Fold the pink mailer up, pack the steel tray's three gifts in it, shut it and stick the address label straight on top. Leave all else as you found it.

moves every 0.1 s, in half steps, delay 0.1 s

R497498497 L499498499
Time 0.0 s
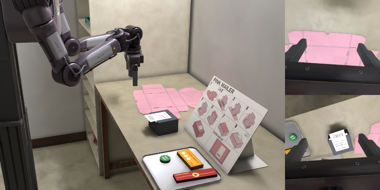C523 R490638620500600500486500599110e428607559 L481663723500600500486500599110e408609668

L501496499
L513494496504502499500
L532490492508506494500
L554484488514510491500
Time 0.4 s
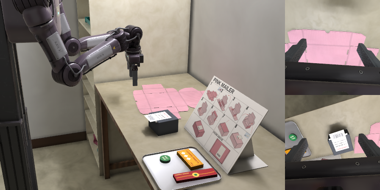C523 R490638620500600500486500599110e428607559 L485662722502600503488498599110e409608669

L572478480518514487500
L589476466520518483500e515490525
L597476449518522478500e517488531
L596480432515524479500e517486531
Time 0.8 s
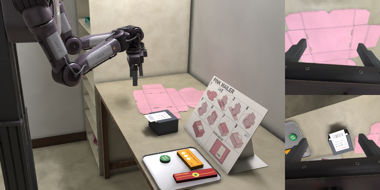C523 R490638620500600500486500599110e428607559 L501658717512598515498486599110e410607672

L593484412511526477500e519486529
L579494393505530477500e519484532
L555510380500532483500e518482534
L526524375493532490500e516482532
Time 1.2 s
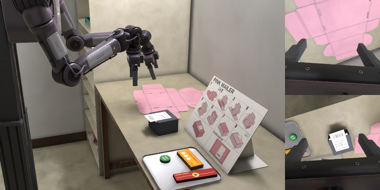C523 R490638620500600500486500599110e428607559 L520657697531594517516477596110e414604679

L497538380489530497500e515482531
L470550390487526504500e513482529
L448554408486522512500e513482527
L432554426486518517500e513484524
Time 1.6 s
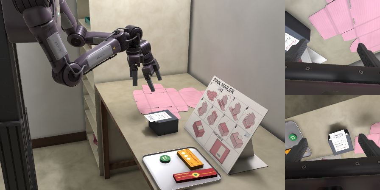C523 R490638620500600500486500599110e428607559 L518666672533594503535484592110e416601686

L428548445488514519500e512484520
L433540463490508519500e510486515
L443532476493506519500e510490510
L459520485496504513500e509494506
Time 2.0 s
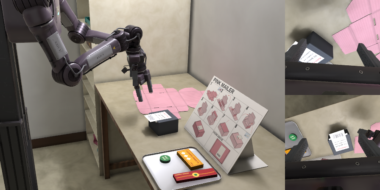C523 R490638620500600499486500599110e428607559 L502677662518598493545498589110e417597692

L477508492e506496503
hold
hold
hold
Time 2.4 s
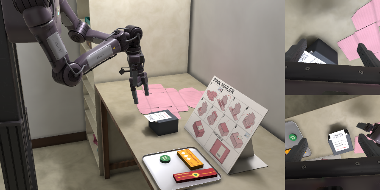C523 R490638620500600500486500599110e428607559 L500679661516598492546500589110e417597692

hold
hold
L497496497
hold
hold
L497498497
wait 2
B501500502
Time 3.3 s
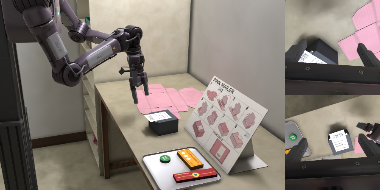C523 R490638620500600500486500599110e428607559 L499678661516598492546500589110e417597692

B506502508
B513504517
B520507526
B527509535
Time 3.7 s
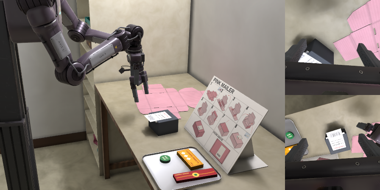C523 R493638627500600500481500598110e435607564 L501678668516598493541499591110e418597696

L501500501499500501500 B533511543
B538513551
B541515556
B544517560
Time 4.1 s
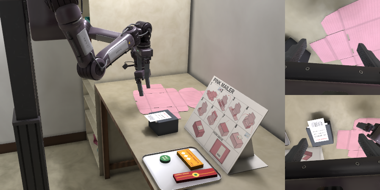C523 R502638649500600500469500595110e449607575 L504678690516599495529500596110e418597705

B546518562
B548518564
B548517564
R499500498 B546517562
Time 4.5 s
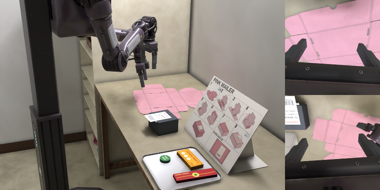C523 R509638687500600499449500586110e475607606 L502678727517598498508500600110e414597725

B544516558
B541515554
B536513549
B531511543
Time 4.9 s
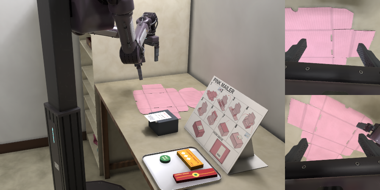C523 R509638714500600499437501577110e487607626 L496678753517598501493501600110e410597736

B525509535
B519506526
B512504516
B505501507
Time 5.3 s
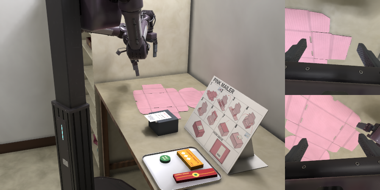C523 R507638731500600499429501571110e494607642 L490678768517598502483501599110e405597743

hold
hold
hold
hold
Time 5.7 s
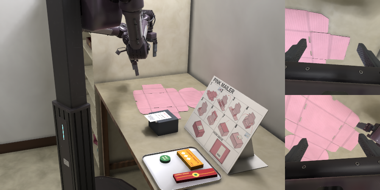C523 R507638730500600500429500570110e495607644 L490678768517598503483500598110e405597744

hold
hold
hold
hold
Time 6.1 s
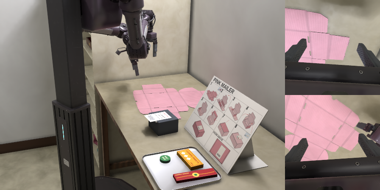C523 R507638731500600499429500570110e495607645 L490678769517598503483500598110e405597744

hold
E499500
E485502
E457507
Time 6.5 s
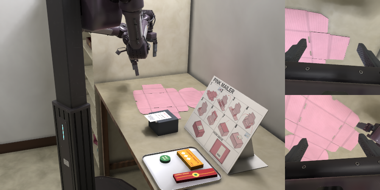C523 R507638731500600500429500570110e495607645 L490678768517598503483500598110e405597744

E423512
E393516
E376519
E375519
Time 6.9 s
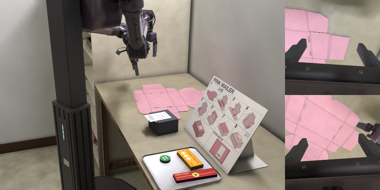C523 R507638731500600500429500570110e495607645 L490678769517598503483500598110e405597744

E390517
L500498497 E419512
hold
hold
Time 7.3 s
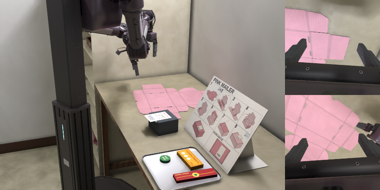C523 R507638731500600500429500570110e495607645 L490678769517598503483500598110e405597744

hold
hold
hold
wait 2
R500524460502512497470
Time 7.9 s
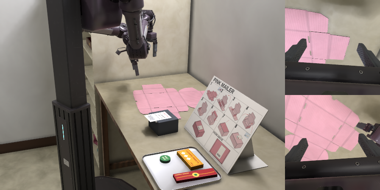C523 R507638731500600500429500570110e495607645 L490678769517598503483500598110e405597744

R501550422503522495500
R500560405504526493500
R499558406504528493500
R500560409504528493500
